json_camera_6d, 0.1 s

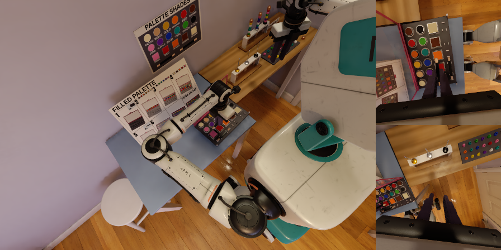R 406 -305 781, 13 43 89, 97 -26 -2, 30. L 153 -16 848, 15 41 90, 66 64 -40, 9. Base. Camera 857, -13 -42 -90
{"right": {"position": [0.406, -0.305, 0.781], "rotation": [-0.224, -0.867, 0.446, 0.965, -0.260, -0.020], "gripper": 0.030}, "left": {"position": [0.153, -0.016, 0.848], "rotation": [0.737, -0.652, 0.178, 0.660, 0.637, -0.398], "gripper": 0.009}, "base": [0.000, 0.000, 0.000]}

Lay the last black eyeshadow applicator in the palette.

{"right": {"position": [0.406, -0.305, 0.781], "rotation": [-0.224, -0.867, 0.445, 0.966, -0.259, -0.019], "gripper": 0.030}, "left": {"position": [0.207, -0.032, 0.861], "rotation": [0.725, -0.663, 0.185, 0.673, 0.626, -0.394], "gripper": 0.006}, "base": [0.000, 0.000, 0.000]}
